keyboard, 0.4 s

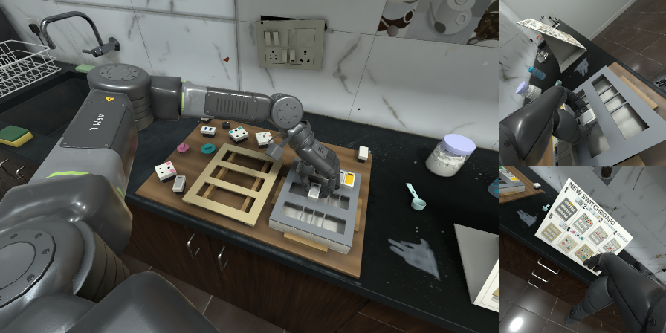R 552 316 -128, 0 100 0, 41 0 91, 96, tips 15 -12 123, 21 106 124, 4 106 125, -13 107 122, -28 104 102. L 155 476 381, 1 100 -1, -91 1 40, 18, tips 16 -29 124, 23 -62 125, 5 -62 124, -10 -43 56, -22 -42 51. Base. Head 38 44. Camera 541, -1 72 70, 100 2 0

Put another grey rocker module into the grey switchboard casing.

L> a1 r1 thumb -3 33 13 index 2 -14 4 middle 0 -14 6
